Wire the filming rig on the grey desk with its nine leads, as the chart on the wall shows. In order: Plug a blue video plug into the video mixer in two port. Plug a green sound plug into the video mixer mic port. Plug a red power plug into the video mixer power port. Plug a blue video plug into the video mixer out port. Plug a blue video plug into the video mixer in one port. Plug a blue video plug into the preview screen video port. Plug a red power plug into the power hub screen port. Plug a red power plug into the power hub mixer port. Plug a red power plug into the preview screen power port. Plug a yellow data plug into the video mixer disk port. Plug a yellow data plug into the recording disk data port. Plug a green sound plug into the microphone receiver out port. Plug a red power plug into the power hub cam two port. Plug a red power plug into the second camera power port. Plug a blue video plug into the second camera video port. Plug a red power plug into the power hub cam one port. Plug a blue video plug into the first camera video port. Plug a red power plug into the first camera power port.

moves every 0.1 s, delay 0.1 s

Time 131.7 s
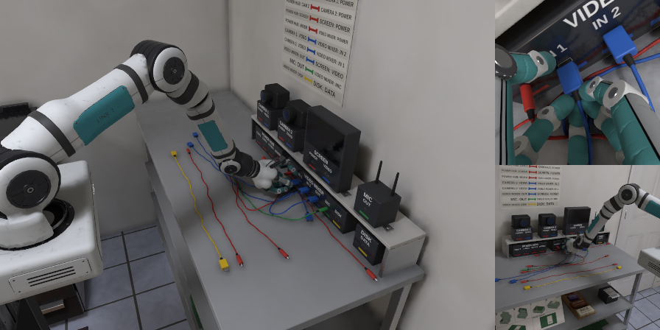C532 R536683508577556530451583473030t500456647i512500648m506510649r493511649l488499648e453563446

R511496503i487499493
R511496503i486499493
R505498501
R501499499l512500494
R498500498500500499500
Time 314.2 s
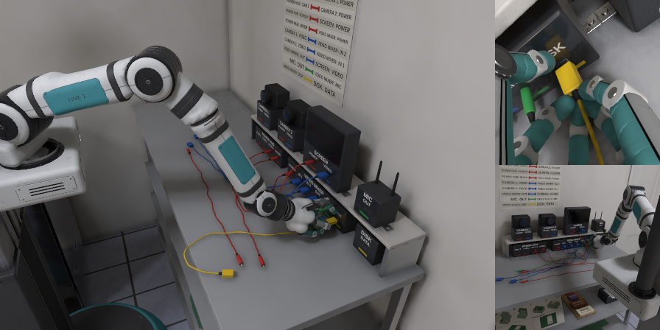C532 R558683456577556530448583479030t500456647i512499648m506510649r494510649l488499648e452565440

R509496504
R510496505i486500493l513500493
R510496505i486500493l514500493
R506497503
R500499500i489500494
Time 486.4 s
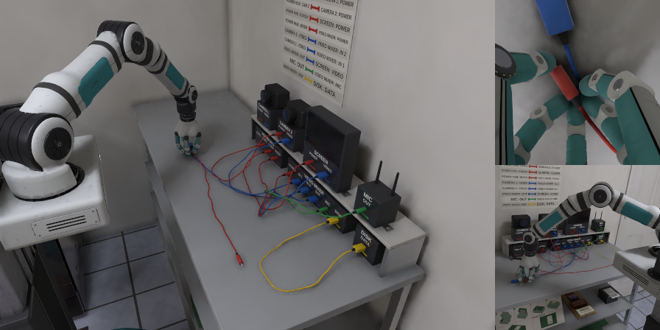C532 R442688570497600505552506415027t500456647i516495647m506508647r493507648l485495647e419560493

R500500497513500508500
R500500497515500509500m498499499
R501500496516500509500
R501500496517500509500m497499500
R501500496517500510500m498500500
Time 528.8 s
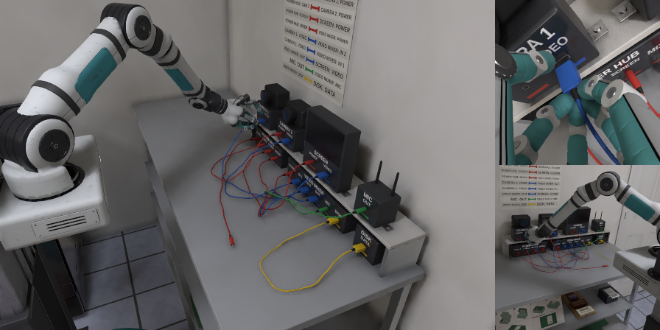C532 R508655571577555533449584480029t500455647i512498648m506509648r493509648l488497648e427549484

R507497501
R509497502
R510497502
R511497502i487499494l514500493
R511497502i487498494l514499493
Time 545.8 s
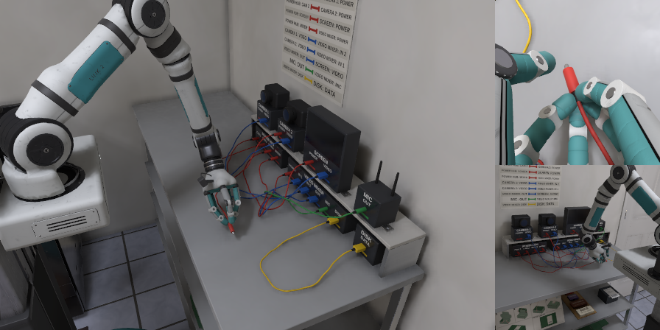C532 R487677455528575440474567570030t500456647i509498647m506510648r493511648l492498646e441536464

R499494501500497500500
hold
hold
R494495513500493500500
R489491528500485500500
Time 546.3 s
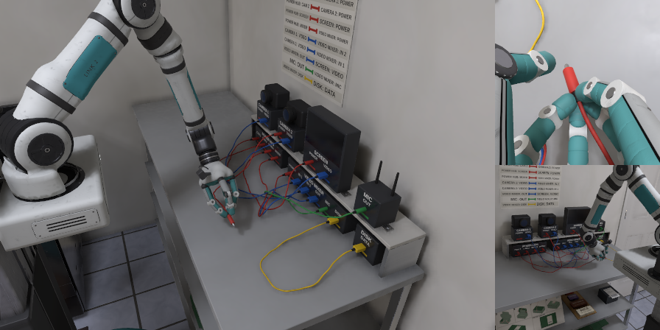C532 R486673456533574442469567568030t500456647i509498646m506510648r493511648l492498646e438533463

R487489535500483500500
R488489535500483500500
R489490535500483500500
R489490536500483499500
R489489539500483499500
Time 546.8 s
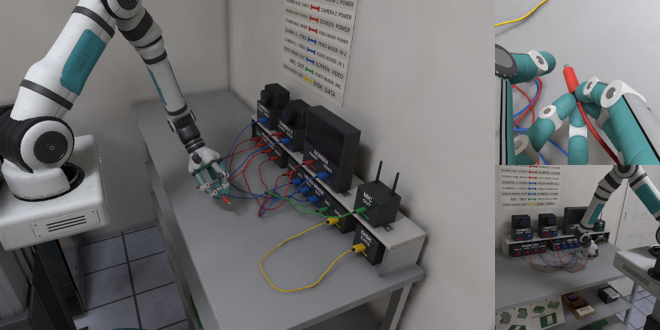C532 R480668475549574454450567554030t500456647i509498646m506510648r493511648l492498646e426529467

R489489540501483499500
R489489541501483499500
R489489542501483499500
R489489544501483498500
R490489544502484498500
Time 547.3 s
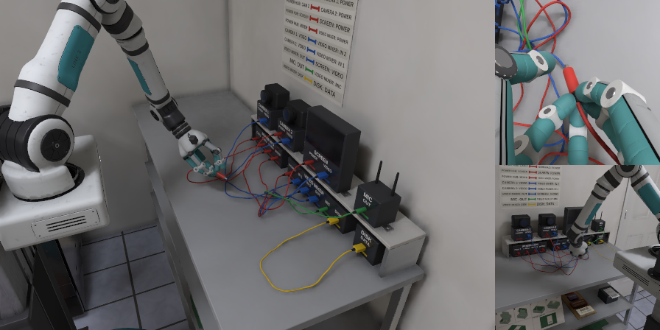C532 R474662498563573473436568536030t500456647i509498646m506510648r493511648l492498646e416526470

R491489544502484498500
R492489545501484497500
R493490545501485497500
R495490545501485497500
R497490545501485496500
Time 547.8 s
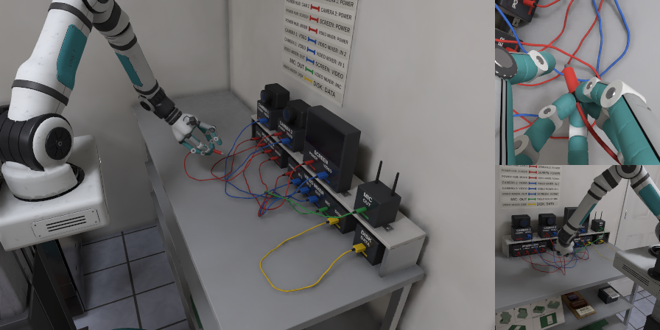C532 R468657525571570494431571517030t500456647i509498646m506510648r493511648l492498646e409527474

R499490546501485496500
R501491546501486496500
R504491545500486495500
R508493545499485494500
R513494544499485493500
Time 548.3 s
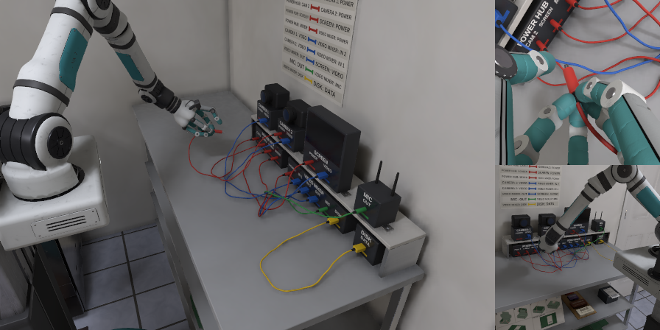C532 R468652551575565515435576499030t500456647i509498646m506510648r493511648l492498646e406532479

R519496541498486492500
R525498537497486492500
R532501531496488491500
R538504524497491491500
R542508517500497494500
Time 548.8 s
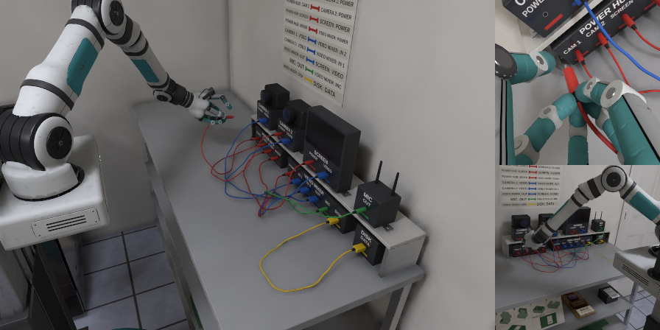C532 R479650575578555531450584479030t500456647i509498646m506510648r493511648l492498646e411543486

R542509511503502497500
R532506507503503499500
R520501504
R509498500
hold
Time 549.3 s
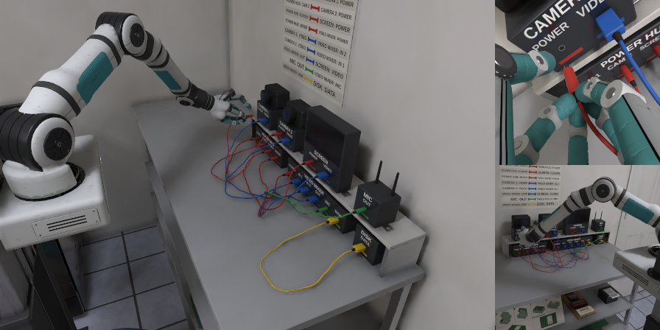C532 R497654583581550532454587480030t500456647i509498646m506510648r493511648l492498646e420555490

hold
R500499499501500499500
hold
hold
hold
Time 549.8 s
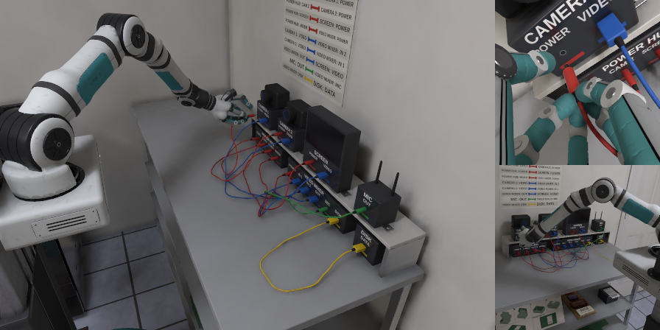C532 R498654583581549532455587481030t500456647i509498646m506510648r493511648l492498646e420556490

R505500500500501499500
R510500501500501498500
R508500501
R505498500
R504499500
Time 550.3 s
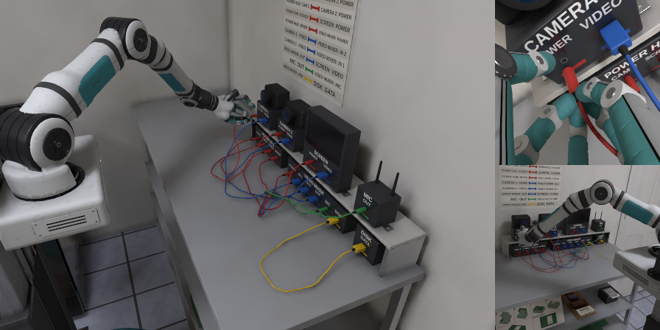C532 R501654584582548531456588481030t500456647i509498646m506510648r493511648l492498646e421558491

R504499500
R504498501
R505497501
R506497501
R507497501
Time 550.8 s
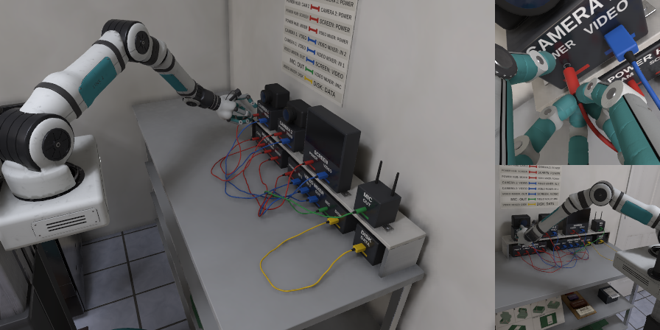C532 R503654585582548531456588481031t500456647i509500646m506511648r493511649l492500646e422560491

R509497502i493498497l506498497
R510497502i490496496l509496496
R511497502l513493494
R511497502l517492492
R505499500l518493491
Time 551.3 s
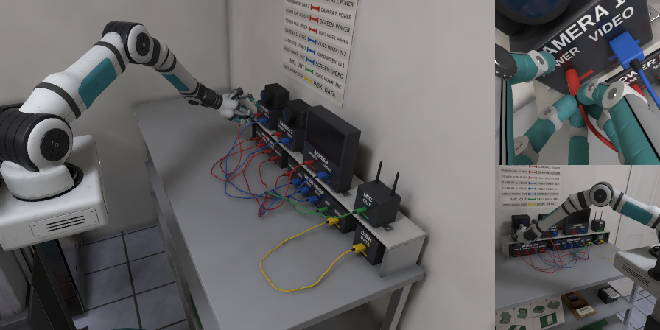C532 R505654586582548531456588481032t500456647i509501646m507512649r493512649l492500645e423561491

R501499498i491497497
R498500497
R497500497
R498500497
Rl515500491
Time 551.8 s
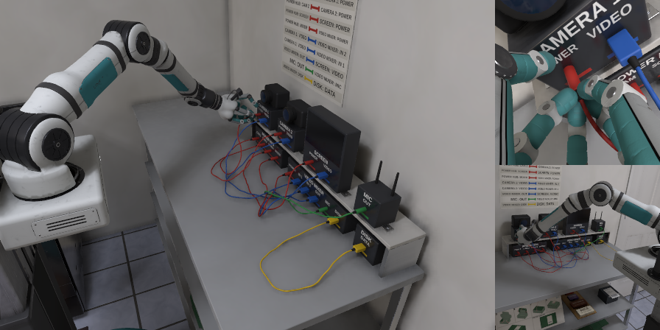C532 R504654585582548531456588481029t500456647i512497648m507510648r493508647l496493645e423560491

Rl515499491
Ri490500495
Rt500514500i505497498m505508499r495509500l497498498
Rt500518500i517495497m510515498r491514500l474498501
Ri519494496m510515497l470498500
Ri511497500m505507500l479502502
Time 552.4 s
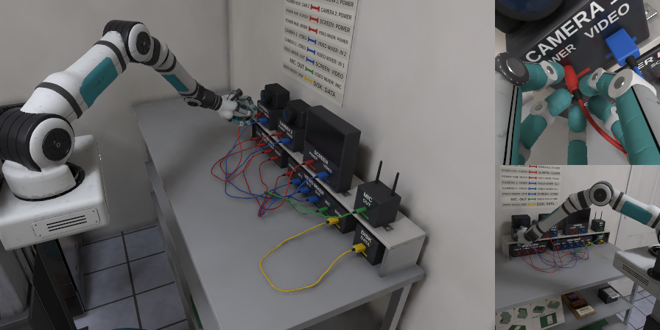C532 R504655585582548531456588481032t500470647i520493646m513518646r488516647l485490645e423560491

Ri502499502m501501501r498503500l495502502
Ri498501502l503502502
hold
R499498498t500498500i501500500m501501500r499502500l501500500
R497496497t500495500i504499500m503504500r496505500l496499499
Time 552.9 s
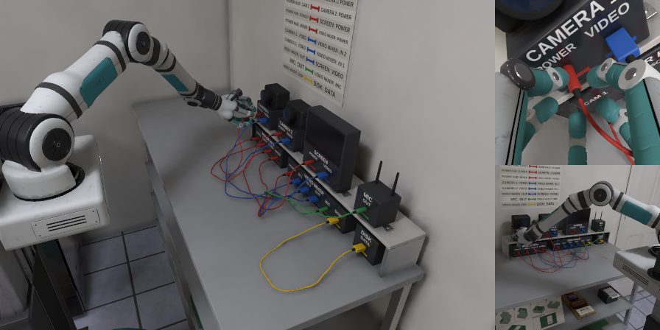C532 R504654585582548531456588481037t500474647i526492647m516522647r485521647l474492647e423560491

R495492497t500491500i508497500m505507500r495507500l492497500
R490484496t500490500i510497500m506509500r494509500l490497500
R486476493t500489500i511496500m507509500r493509500l489496500
R479470490t500491500i509497500m506508500r494508500l491497500
R472470487
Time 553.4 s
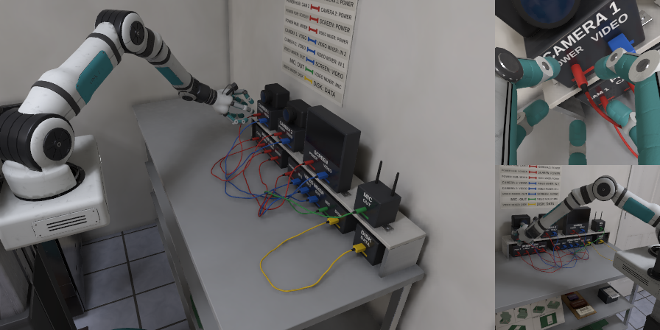C532 R499647583582547532456588481063t500460647i537488647m523532647r477532647l463488647e420553489

R463476486
R457484485
R454488485
R454489484
R454488484
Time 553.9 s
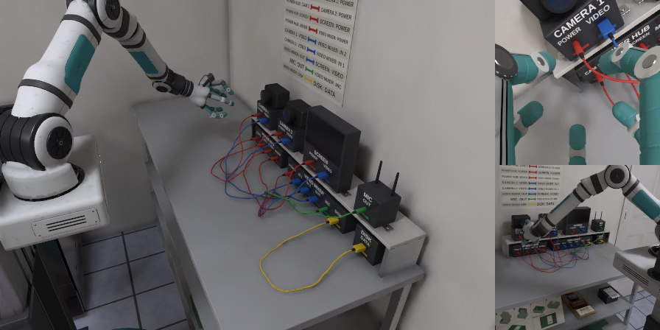C532 R477636575582547532457588481072t500456647i541487647m526535647r474535647l459487647e410538483

R454488484
R454488484
R457490485
R473493490
hold
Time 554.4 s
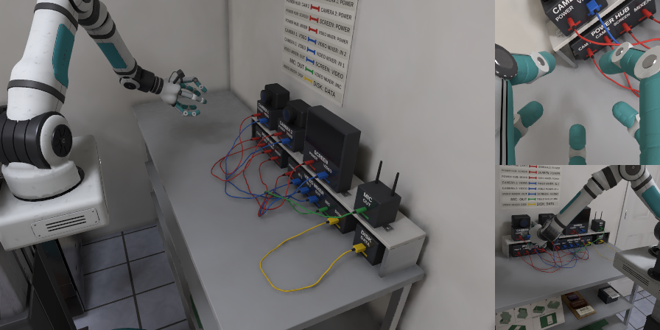C532 R454631566582547532457588481072t500456647i541487647m526536647r474535647l459487647e398527476

hold
hold
hold
hold
hold
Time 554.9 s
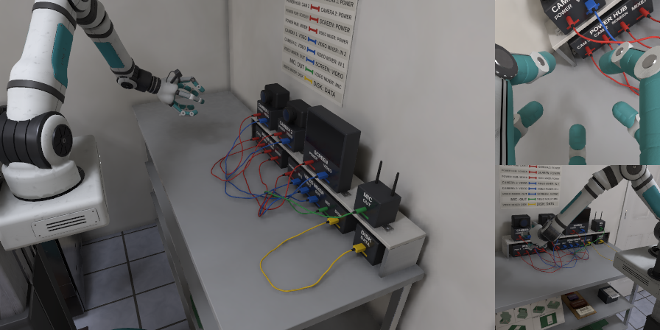C532 R453631566582548531456588481072t500456647i541487647m526536647r474535647l459487647e396527476

hold
hold
hold
hold
hold
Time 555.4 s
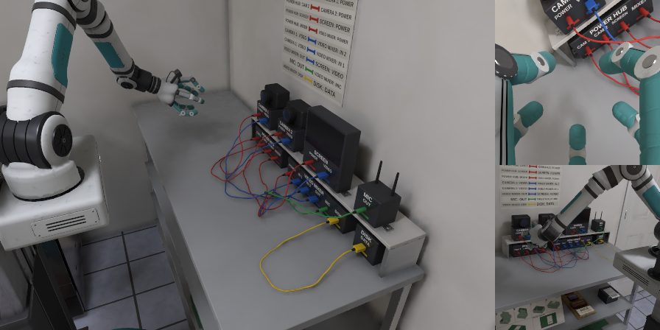C532 R453631566582548531456588481072t500456647i541487647m526536647r474535647l459487647e396527476

done
